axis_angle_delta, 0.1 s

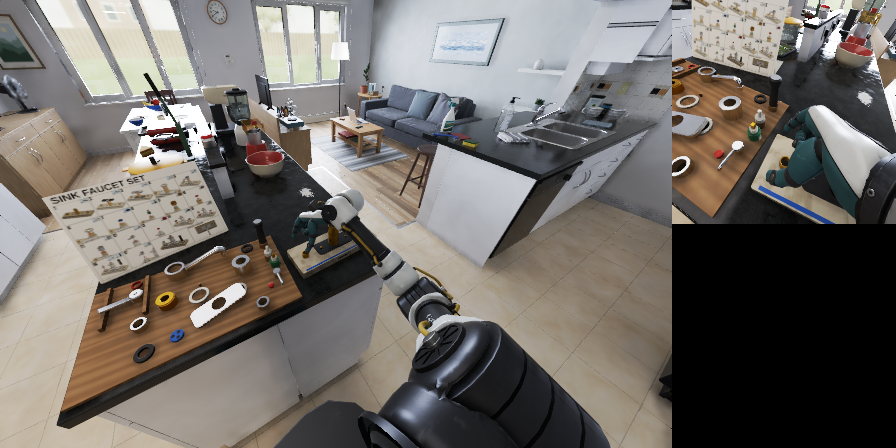R 536 -339 115, 4 47 -88, 100 -5 2, 47, tips 15 5 124, 15 89 126, 6 44 74, -10 40 66, -22 39 59. Base. Head -42 38. Camera 58 -63 624, 58 -52 -63, -67 -74 0

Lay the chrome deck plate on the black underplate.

position: 0.3 5.8 -1.3; rotation: -0.47 0.23 0.85 2.9; gripper: 4.7; thumb: 0.0 -0.1 0.0; index: 0.0 0.0 0.0; middle: 0.0 0.0 0.0; little: 0.0 0.0 0.0
base: 0.0 0.0 0.0
